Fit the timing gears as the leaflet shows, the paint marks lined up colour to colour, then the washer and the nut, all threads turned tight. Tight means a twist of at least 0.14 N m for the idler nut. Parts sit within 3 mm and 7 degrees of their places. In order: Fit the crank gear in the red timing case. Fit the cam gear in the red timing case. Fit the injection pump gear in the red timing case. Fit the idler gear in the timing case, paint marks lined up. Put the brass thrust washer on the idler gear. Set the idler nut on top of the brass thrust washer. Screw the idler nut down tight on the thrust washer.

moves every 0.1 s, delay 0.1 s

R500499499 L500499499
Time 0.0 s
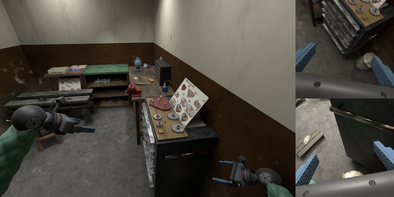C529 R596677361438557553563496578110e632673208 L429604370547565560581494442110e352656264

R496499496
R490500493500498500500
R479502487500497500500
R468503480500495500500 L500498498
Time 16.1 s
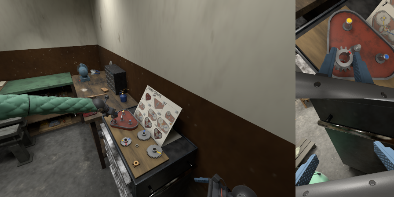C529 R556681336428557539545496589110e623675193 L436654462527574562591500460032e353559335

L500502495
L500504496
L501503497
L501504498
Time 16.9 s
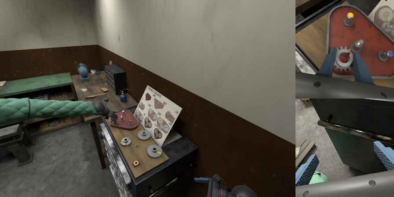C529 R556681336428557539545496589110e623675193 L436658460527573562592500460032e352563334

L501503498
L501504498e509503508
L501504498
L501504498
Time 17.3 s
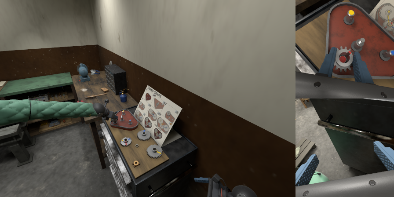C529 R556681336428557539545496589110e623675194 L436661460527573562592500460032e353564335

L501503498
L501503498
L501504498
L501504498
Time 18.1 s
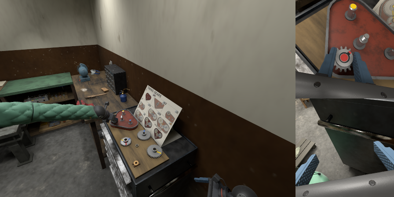C529 R556681336428557539545496589110e623675193 L436665460527573562592500460032e354567335

hold
L501499498
hold
hold
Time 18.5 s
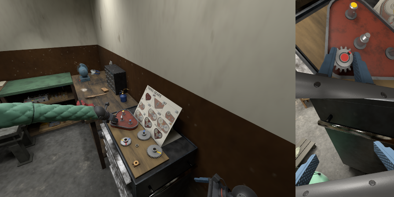C529 R556681336428557539545496589110e623675194 L436666460527573562592500460032e354567335

L501499498499500500515
hold
L501498499
hold
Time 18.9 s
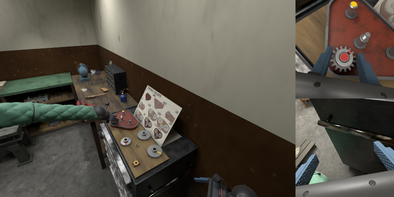C529 R556681336428557539545496589110e623675194 L436666460527574562592500460047e354567336

hold
hold
L501498498
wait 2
L502492497500500500506
L504486495500499500500
L511479489500497501500e502494502
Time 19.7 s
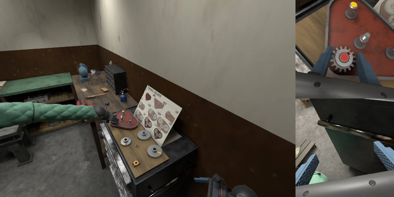C529 R556681336428557539545496589110e623675193 L437665460527574562592499460051e353566335

L520476482500495501500e502496502
L530476474500492500500e502502501
Re499501506 L536481466500489500500e504506503
L541484463500488500500e509508507
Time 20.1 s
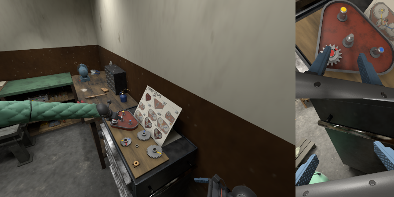C529 R556682336428557539545496589110e623675193 L443658454522574563594500467053e352566334

L542490463499488500500e515509512
L542491463499488500500e518508514
L543493462499489501500e521508516
L541496462499489501500e525510518
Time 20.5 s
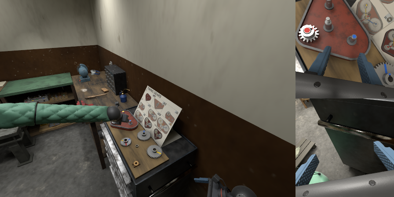C529 R556682336428557539545496589110e623675194 L460653439511575566599500483053e355568337

L541496462499488500500e529510520
L542499461500488500500e531510521
L543500461500488500500e535512522
L541502462499488500500e539514522
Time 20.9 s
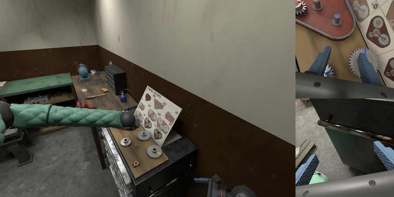C529 R556682336428557539545496589110e623675194 L477652424500575566600500500053e365572344

L542503462499487500500e542516522
L540506462499487500500e545518521
L541507461499487500500e548520520
L537509465499487500500e547521517
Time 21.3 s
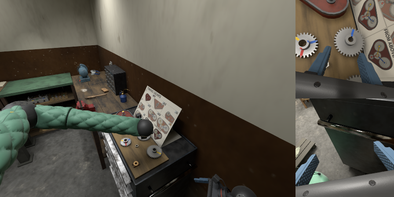C529 R556682336428557539545496589110e622675194 L493654408489576564598499518053e380578352

L534512467499488500500
L525514475500489500500
L519515479499490500500
L510513488499493500500
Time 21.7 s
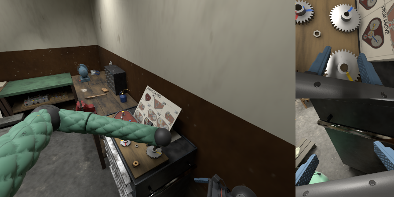C529 R556682336428557539545497589110e622675194 L507659395478576561594500534053e397586357

L504510494500495500500
L500505497
L499501498
hold
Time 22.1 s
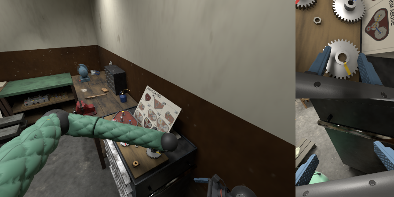C529 R555682336428557539545496589110e622675194 L510664392473577558591500542053e403591358

hold
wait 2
L497499500
hold
hold
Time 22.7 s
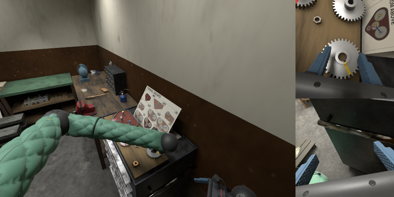C529 R556682336428557539545496589110e622675194 L510664392473577558591500542053e402591358

hold
L499501500500500500496
L499504501
L498509502
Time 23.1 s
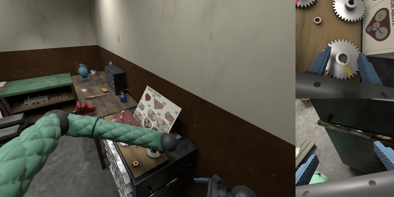C529 R556682336428557539545496589110e622675194 L510665393473577558591500542049e402591358

L498512501
L498514500
L499512500e505505500
L499509499
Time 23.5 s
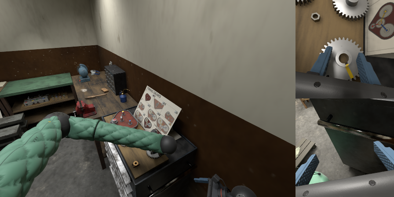C529 R556682336428557539545496589110e622675194 L509670394473577558591500542049e403594357

L499505499
hold
hold
L499499499500500500460
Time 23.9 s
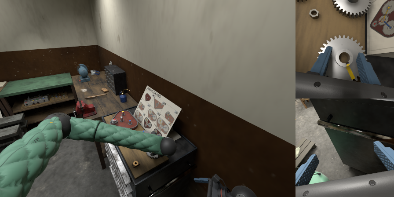C529 R556682336428557539545496589110e622675194 L509673394473577558591500542049e403595357

L499499499500500500460
L499499499500500500460
L499498499500500500461
hold
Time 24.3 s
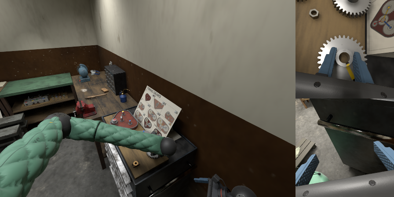C529 R556682336428557539545496589110e622675194 L510673394473577558591500542033e403595357

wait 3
L498492500
L497485501
L494475507500501500500
L491466512500503500500
L484463523501507500500e480473500
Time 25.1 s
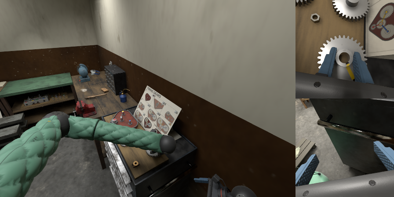C529 R556682336428557539545497589110e622675193 L508669395473577558591501541033e402593357

L478466531501510500500e473472497
L473472538501512500500e469473494
L471476540500512500500e469477492
L470480543500513500500e471480491
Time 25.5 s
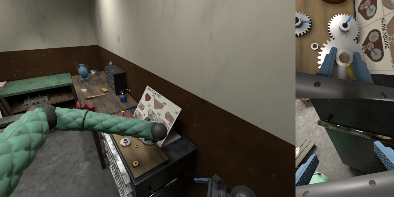C529 R556682336428557539545496589110e622675193 L501656407481577561596500529033e391582356

L470483544501513500500e472483490
L471487542501512500500e476488490
L469487544501513500500e478489490
L469490543500513500500e481490491
